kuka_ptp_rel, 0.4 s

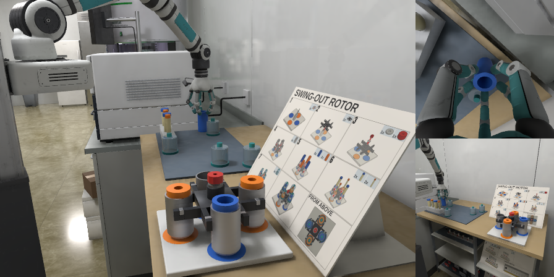R joints -14 61 71 0 48 51, 696 164 103, 0 0 -100, 80 -60 0, 48, tips 0 -32 146, 30 -10 147, 19 27 146, -19 25 147, -30 -9 147. Torso joints 839. Base. Camera -87 -1059 376, 53 80 -27, 83 -56 -3

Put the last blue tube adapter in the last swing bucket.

PTP_REL {A1 0.01, A2 0.09, A3 -0.09, A4 0.00, A5 0.01, A6 -0.01}
GRIP(27.4)
SET_thumb({thumb_x 0.0, thumb_y 8.5, thumb_z -2.6})
SET_index({index_x -11.4, index_y 3.7, index_z -4.1})
SET_middle({middle_x -6.6, middle_y -9.8, middle_z -3.5})
SET_ring({ring_x 7.4, ring_y -10.6, ring_z -5.1})
SET_little({little_x 12.1, little_y 3.7, little_z -5.2})
